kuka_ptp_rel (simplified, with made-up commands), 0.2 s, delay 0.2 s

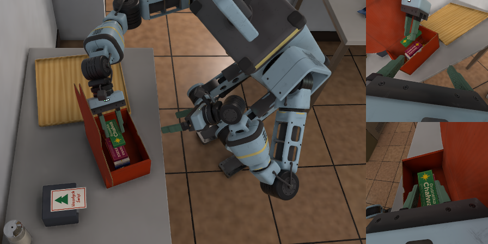R joints 127 11 -80 63 -71 59 -39, 677 80 120, 7 71 -70, 99 -11 -1, 40. L joints 75 43 -21 144 -127 83 -6, 503 151 151, 64 -52 -57, -77 -48 -42, 110. Torso joints 158. Base. Camera 958 743 1221, -37 -44 -82, -85 51 11

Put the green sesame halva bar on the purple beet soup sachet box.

R: PTP_REL {A1 -1.64, A2 -0.85, A3 -0.37, A4 -1.16, A5 -0.51, A6 -1.12, A7 -1.18}
R: GRIP(36.1)
